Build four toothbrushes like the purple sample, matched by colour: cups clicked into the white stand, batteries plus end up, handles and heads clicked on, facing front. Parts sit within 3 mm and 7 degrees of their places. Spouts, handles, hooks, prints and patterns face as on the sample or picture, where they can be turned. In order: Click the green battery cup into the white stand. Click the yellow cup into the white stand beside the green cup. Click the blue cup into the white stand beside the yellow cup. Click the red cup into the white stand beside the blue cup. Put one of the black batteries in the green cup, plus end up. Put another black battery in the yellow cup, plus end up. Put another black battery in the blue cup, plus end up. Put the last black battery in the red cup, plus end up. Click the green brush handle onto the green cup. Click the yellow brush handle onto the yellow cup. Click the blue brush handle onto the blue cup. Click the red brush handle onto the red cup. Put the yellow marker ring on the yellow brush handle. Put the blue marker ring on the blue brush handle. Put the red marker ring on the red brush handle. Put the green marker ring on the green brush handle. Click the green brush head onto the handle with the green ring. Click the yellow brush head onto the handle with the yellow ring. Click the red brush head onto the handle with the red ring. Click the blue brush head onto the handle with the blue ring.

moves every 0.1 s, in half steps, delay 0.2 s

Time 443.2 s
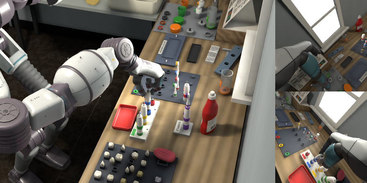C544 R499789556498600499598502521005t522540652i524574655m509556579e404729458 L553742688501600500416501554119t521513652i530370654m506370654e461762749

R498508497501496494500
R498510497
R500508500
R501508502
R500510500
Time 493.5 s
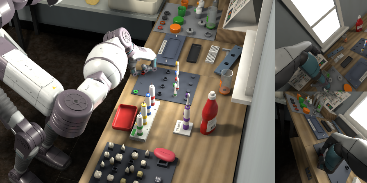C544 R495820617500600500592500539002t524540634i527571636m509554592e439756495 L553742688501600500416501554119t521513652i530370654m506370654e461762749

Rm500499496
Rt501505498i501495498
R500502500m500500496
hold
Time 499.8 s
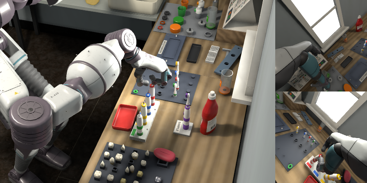C544 R503790568500600499600500507013t524534633i526582635m509554593e417735467 L553742688501600500416501554119t521513652i530370654m506370654e461762749

R456514555501496502500e519508516
R448546564500494500500e521532522
R446570565e520554527
R451582562502496499500e516564528
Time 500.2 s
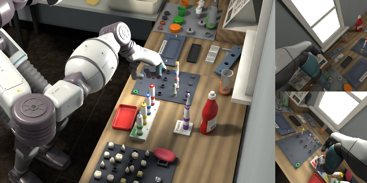C544 R496793578499600499600501509013t524534633i526582635m509554593e420737470 L553742688501600500416501554119t521513652i530370654m506370654e461762749

R462582549502496499500e508560524
R474582529500494500500e499556516
R487570512e493544508
R495552504e491532502
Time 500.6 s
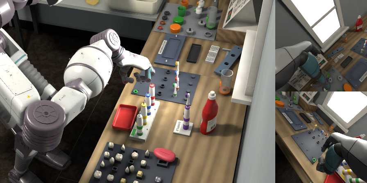C544 R487812588500600499599500513013t524534633i526582635m509554593e423749475 L553742688501600500416501554119t521513652i530370654m506370654e461762749

R500530503e494518502
R498514501
hold
hold
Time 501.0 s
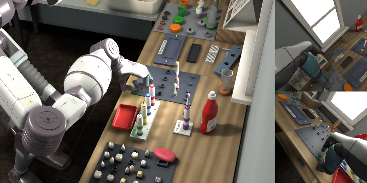C544 R487817588500600499599500513013t524534633i526582635m509554593e422754476 L553742688501600500416501554119t521513652i530370654m506370654e461762749

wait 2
R500502500
R500504500503498500500
R500508500
R502510499
R500512500
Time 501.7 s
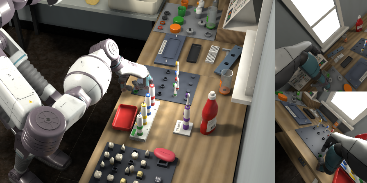C544 R487818588500600500599500514013t524534633i526582635m509554593e421755475 L553742688501600500416501554119t521513652i530370654m506370654e461762749

R500512500
R500510500
R500510500
R500508500
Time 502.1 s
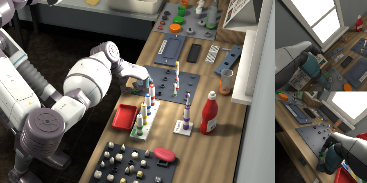C544 R487820588500600501599500514013t524534633i526582635m509554593e420756476 L553742688501600500416501554119t521513652i530370654m506370654e461762749

R500500500
hold
hold
hold
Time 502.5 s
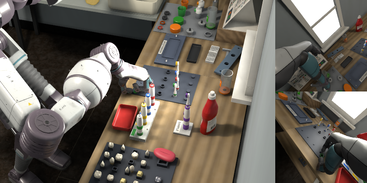C544 R487821588500600501599500514013t524534633i526582635m509554593e420757476 L553742688501600500416501554119t521513652i530370654m506370654e461762749

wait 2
Rt500501500i500499500
R499500498t500504500i500495500
hold
Rt500504500i501495500
Ri501495500
Ri500500501
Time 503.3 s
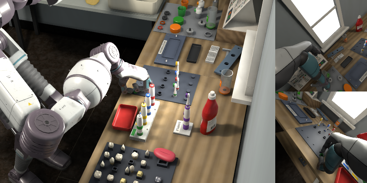C544 R487821588500600501599500514007t524539633i526577635m509554593e420757475 L553742688501600500416501554119t521513652i530370654m506370654e461762749

Rt500502500i500501500
Rt500503500
Rt500504500
Rt500504500
Rt500504500
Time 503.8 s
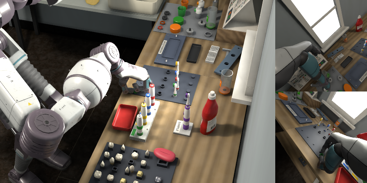C544 R487821588500600501599500514004t524542634i526578635m509554593e420757475 L553742688501600500416501554119t521513652i530370654m506370654e461762749

hold
Rt500503500
Rt500503500
Rt500499499i500499499
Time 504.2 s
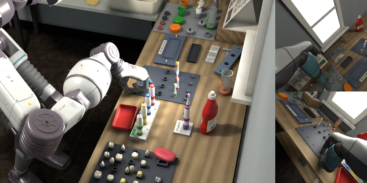C544 R487821588500600501599500514000t524546634i526578635m509554593e420757475 L553742688501600500416501554119t521513652i530370654m506370654e461762749

R500502500t500501498i500496498m500500497
R501504502m500499496
Rt500501499i500498499
Ri500498500m500500496
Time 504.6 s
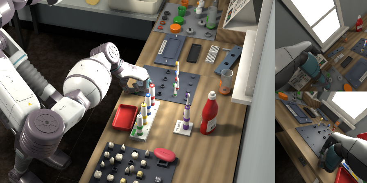C544 R487821588500600501599500514000t524545633i526577635m509554589e420757475 L553742688501600500416501554119t521513652i530370654m506370654e461762749

Rm500500496
Rt501502499i501497499m500500496
R498504501m500500496
hold
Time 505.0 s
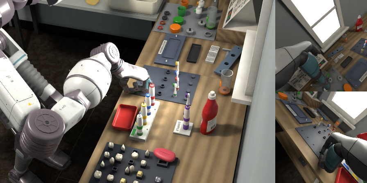C544 R487821588500600501599500514000t524545633i527577635m509554585e420757476 L553742687501600500416501554119t521513652i530370654m506370654e461762749

R498502501m500501497
hold
Rm500501498
hold
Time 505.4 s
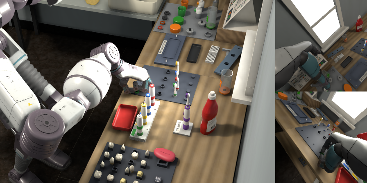C544 R487821588500600501599500514000t524545633i527577635m509555581e420757475 L553742688501600500416501554119t521513652i530370654m506370654e461762749

hold
R498488501
R499472498
R495448486500502500500i500497499
R490430470t500501500i500498500m500500501e487454472
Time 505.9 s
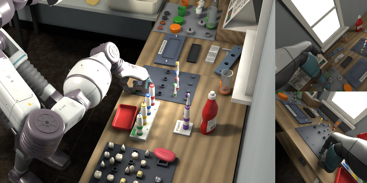C544 R487817588500600501599500514000t524545633i527577635m509555581e420756475 L553742688501600500416501554119t521513652i530370654m506370654e461762749

R483424448500502500500m500500502e469440456
R479430428500502500500e448440444
R477442412501504502500t500503499i500498499e426450438
R475450406e416450438
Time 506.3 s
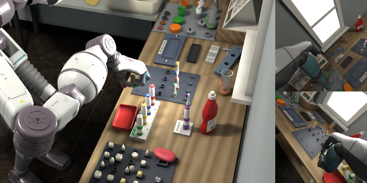C544 R483802576500600501599500512001t524545633i527576635m509555582e414746467 L553742688501600500416501554119t521513652i530370654m506370654e461762749

R485454404498502501500i500497499m500500499e414452442
R494456402498504501500e416456451
R510456403e426454461
R521456404e432456466
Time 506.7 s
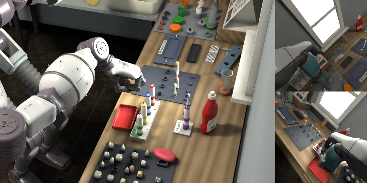C544 R480793556500600500600500509000t524545633i526576635m509555582e396736455 L553742688501600500416501554119t521513652i530370654m506370654e461762749

R533458408500502500500e444462475
R538464411500504500500e453470480
R536480421e466482488
R531496434500504500500e477490492
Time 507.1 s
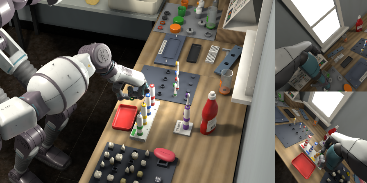C544 R487785537500600501600500508000t524545633i526576635m509555581e383728449 L553742688501600500416501554119t521513652i530370654m506370654e461762749

R520512457e485504496
R508522481
R502518496
R500510500
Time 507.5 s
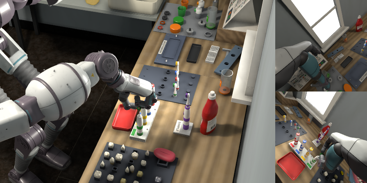C544 R490787530500600501600500506000t524545633i526576635m509555581e380728448 L553742687501600500416501554119t521513652i530370654m506370654e461762749

hold
hold
hold
R500500500501500502500
R502504499502500503500
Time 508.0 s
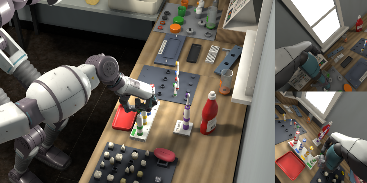C544 R491788530500600501600500506000t524545633i526576635m509555581e380729448 L553742688501600500416501554119t521513652i530370654m506370654e461762749

R502506499504500502500
R500510500
R500510500
R500512500
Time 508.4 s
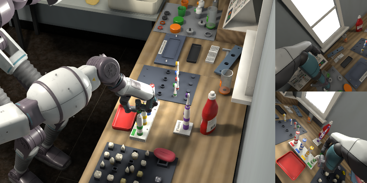C544 R491789530498600503600501506000t524545633i526576635m509555581e379730448 L553742688501600500416501554119t521513652i530370654m506370654e461762749

R500512500
R500512500
R500510500
R500510500
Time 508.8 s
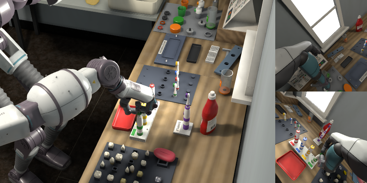C544 R491791530498600503600501506000t524545633i526576635m509555581e379731448 L553742688501600500416501554119t521513652i530370654m506370654e461762749

R500510500
R500510500
R500508500
hold
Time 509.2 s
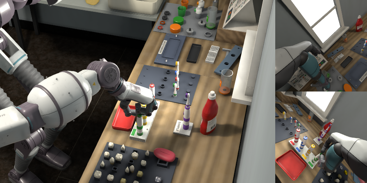C544 R491793530499600503600501506000t524545633i526576635m509555581e379732448 L553742688501600500416501554119t521513652i530370654m506370654e461762749

R500502500
hold
hold
hold
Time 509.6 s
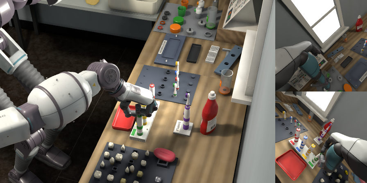C544 R491794530499600503600501506000t524545633i526576635m509555581e379733448 L553742688501600500416501554119t521513652i530370654m506370654e461762749

Rt500502499i500498499
Rt500501500i500499500
Rt500499500i500501500
hold
Rt500498500i500502500
Rt500498500i500502500
Rt500495500i499505500m500500501
Rt500492500i499506500m500499505
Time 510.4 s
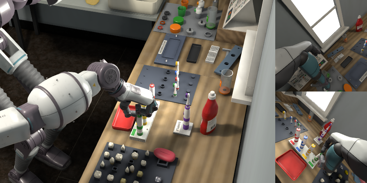C544 R491794530499600503600501506003t524543633i526578635m509555581e379733448 L553742688501600500416501554119t521513652i530370654m506370654e461762749

Ri499504500m500500507
Rt500495500i500501500m500500508
Rm500500506
Rm500500504
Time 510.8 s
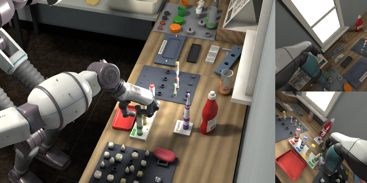C544 R491794530499600503600501506013t524536633i526583635m509554588e379733448 L553742688501600500416501554119t521513652i530370654m506370654e461762749

R500498500
R500496500
R500488500
R500474500m500500501e500480497
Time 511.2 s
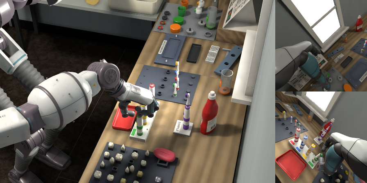C544 R491794530499600503600501506014t524534633i526583635m509554592e379733448 L553742688501600500416501554119t521513652i530370654m506370654e461762749

R506458508500504500500e513474500
R516440521498516501500e539466508
R528442544498524501500e572472523
R544464569498530501500e603486538
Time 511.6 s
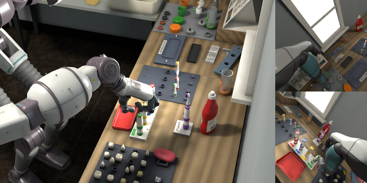C544 R492786531499600503600501502014t524534633i526583635m509554593e382728449 L553742687501600500416501554119t521513652i530370654m506370654e461762749

R556494588498532501500e626502555
R561510594497534500500e633510568
R561518594496534498500e630514577
R558522594496532498500e625518586
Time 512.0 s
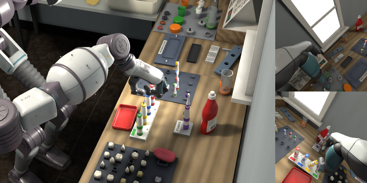C544 R502782547498600503598502479014t524534633i526583635m509554593e406727459 L553742688501600500416500554119t521513652i530370654m506370654e461762749

R558522594497532500500e620516593
R558524594497532500500e612516599
R557530592497534500500e603524608
R553538588496532498500e590528607
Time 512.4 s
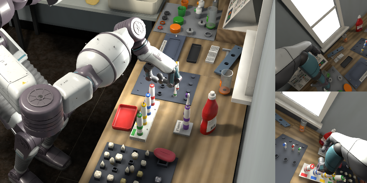C544 R514787566499600502590502457014t524534633i526583635m509554593e430730477 L553742687501600500416500554119t521513652i530370654m506370654e461762749

R544550572496530498500e571532594
R532560549497526500500e548538574
R518558527499520498500e526534548
R507546512499512498500e511526524
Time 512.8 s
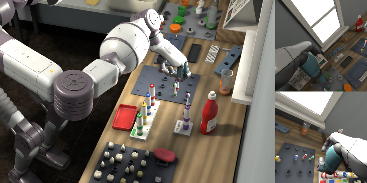C544 R524798582498600500577501437014t524534633i526583635m509554593e446737497 L553742688501600500416500554119t521513652i530370654m506370654e461762749

R501528504499506498500e503518510
R500514500
R500504500
hold
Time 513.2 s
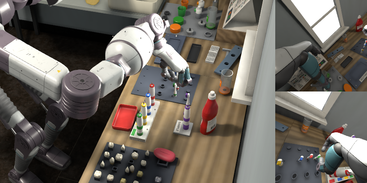C544 R525803583499600500575501434014t524534633i526583635m509554593e447741501 L553742688501600500416501554119t521513652i530370654m506370654e461762749

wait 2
R500502500
R500504497502500499500t500502499i500498499m500500499
R500508497t500501500i500499500m499500500
R499510498502500499500i500499500
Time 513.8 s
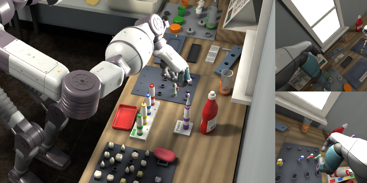C544 R525804583500600501575500434012t524535633i526582635m509554593e447742500 L553742688501600500416501554119t521513652i530370654m506370654e461762749

R500510500t500502499i500498499m500500498
R500510500t501503499i501497499m500499496
R500510500t500499500i500499500m500500501
R500510500t500499501m500500502
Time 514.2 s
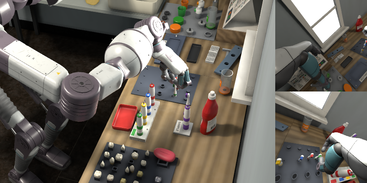C544 R525806583500600501575501434009t524537632i526579634m508554590e446743500 L553742688501600500416501554119t521513652i530370654m506370654e461762749

R500510500t500501500i500498500m500501500
R500510500t500499500i500500501m500500501
R500510500t500500501m500500501
R500510500t500499501
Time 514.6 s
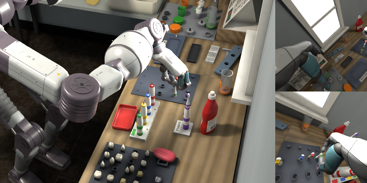C544 R525808583500600501575501434010t524536633i526579635m508554592e446744500 L553742688501600500416501554119t521513652i530370654m506370654e461762749

R500508500i500501500
hold
R498502501
hold
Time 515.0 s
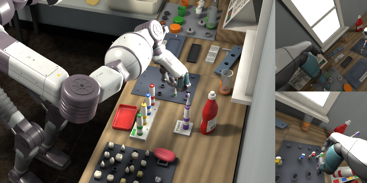C544 R525809583500600501575501434011t524536634i526580636m508554593e446745500 L553742688501600500416501554119t521513652i530370654m506370654e461762749

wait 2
Rt500503500i500497500
Rt500505500i500495500
Ri500495500
Rt500503500i501495500
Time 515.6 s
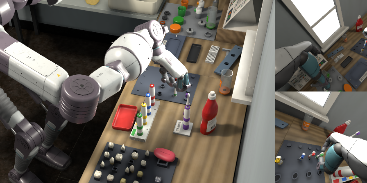C544 R525809583500600501575501434006t524539634i526577636m508554593e446745500 L553742688501600500416501554119t521513652i530370654m506370654e461762749

Rt500502500i501495500
Rt500502500i501495500
Rt500503500i500495500
Rt500500499i500498499
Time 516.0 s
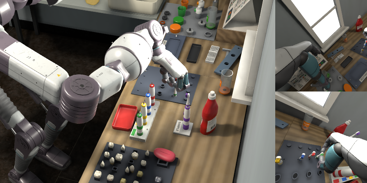C544 R525809583500600501575501434001t524541634i527572636m508554593e446745500 L553742688501600500416501554119t521513652i530370654m506370654e461762749

Rt501504497i501496497m500500497
Rt501507496i501494496m500499496
Ri501493496
Rt501508497i501492497m500500496
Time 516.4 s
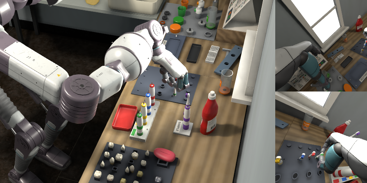C544 R525809583500600501575501434000t524542633i527571635m508554591e446745500 L553742688501600500416501554119t521513652i530370654m506370654e461762749

Rm500500496
Rm500500496
Rm500500496
R500494500
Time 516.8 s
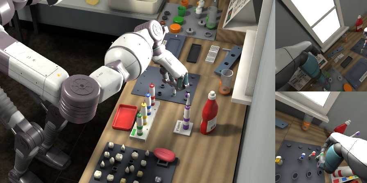C544 R525809583500600501575501434000t524542633i527570635m508554586e446745500 L553742688501600500416501554119t521513652i530370654m506370654e461762749

R502478499m500500496e502482496
R498456494500498500500e500470490
R491432484500494500500m500501497e491458472
R478422467499490498500e478454454
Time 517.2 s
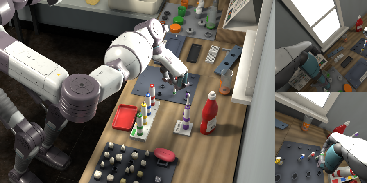C544 R525805582500600501575500434000t524542633i527570635m508554581e446742499 L553742688501600500416501554119t521513652i530370654m506370654e461762749

R465426444499488498500e461454434
R454436429499488498500m500501499e446458421
R449446418499488498500e432464413
R445454414497486500500e423468410
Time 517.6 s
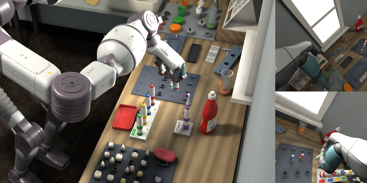C544 R517788570502600500581498441000t524542633i527570635m508555579e439733487 L553742688501600500416501554119t521513652i530370654m506370654e461762749

R444458412497486500500e415470414
R444460412498488501500e409474418
R444458412500488500500e402472423
R444462412499488498500e398472427
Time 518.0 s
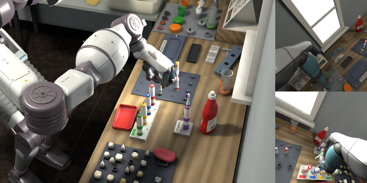C544 R505780552503600498586496449000t524542633i527570635m508556579e422727469 L553742688501600500416501554119t521513652i530370654m506370654e461762749

R445464414499488498500e394476432
R447472420497488500500e397482442
R454486429498490501500e405492454
R466506448500492500500e427502470
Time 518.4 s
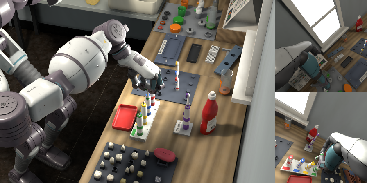C544 R494773535505600497590494457000t524542633i527570635m508556579e400722455 L553742687501600500416501554119t521513652i530370654m506370654e461762749

R481522472500496500500
R494524489
hold
R502504499
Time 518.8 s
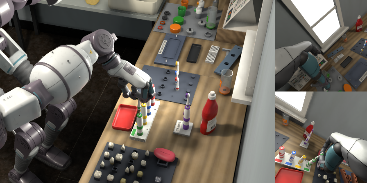C544 R490776529505600497591494460000t524542633i527570635m508556579e389724451 L553742688501600500416501554119t521513652i530370654m506370654e461762749

hold
hold
hold
hold
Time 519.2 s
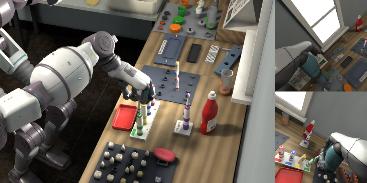C544 R490776529505600497591494460000t524542633i527570635m508556579e389724451 L553742687501600500416501554119t521513652i530370654m506370654e461762749

R498500501499498498500
R497502500499498496500
R497506500499498496500
R497510500500498497500
R500510500
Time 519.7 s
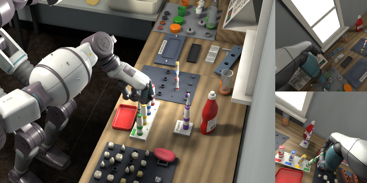C544 R490777529508600497592492461000t524542633i527570635m508556579e388725451 L553742688501600500416501554119t521513652i530370654m506370654e461762749

R500508500
R501508502
R500508500
R500508500
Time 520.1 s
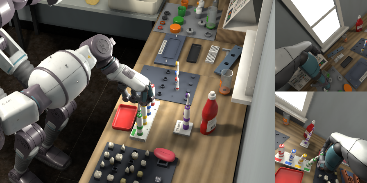C544 R490779529508600497592491461000t524542633i527570635m508556579e388726450 L553742688501600500416501554119t521513652i530370654m506370654e461762749

hold
hold
R500500500
hold
Rt501507498i502492496
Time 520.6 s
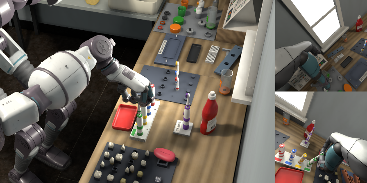C544 R490779529508600497592491461000t524543633i527570635m508556579e388726451 L553742688501600500416501554119t521513652i530370654m506370654e461762749

hold
hold
hold
R502504499
